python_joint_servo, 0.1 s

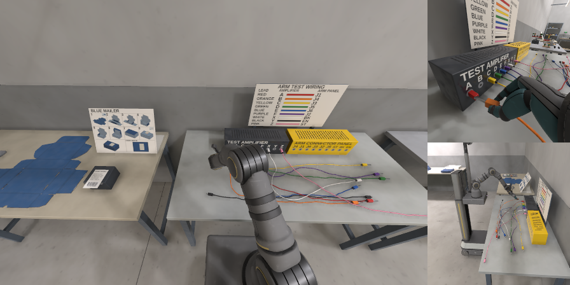R joints -21 49 1 96 90 -44 9, 603 85 81, 64 14 -76, 21 -98 0, 2, tips 14 29 104, 13 51 105, 6 38 53. Torso joints 585. Base. Camera 22 162 761, 71 2 -70, 3 -100 0
arm.servo_j([-0.371, 0.855, 0.020, 1.682, 1.576, -0.763, 0.162])
arm.gripper.move(0.002)
arm.move_thumb(0.014, 0.029, 0.104)
arm.move_index(0.013, 0.051, 0.105)
arm.move_middle(0.006, 0.038, 0.053)
torso.move(0.585)
base.move(0.000, 0.000, 0.000)

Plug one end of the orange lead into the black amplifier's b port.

arm.servo_j([-0.303, 0.951, 0.024, 1.528, 1.725, -0.838, 0.080])
arm.gripper.move(0.000)
arm.move_thumb(0.015, 0.039, 0.101)
arm.move_index(0.014, 0.040, 0.102)
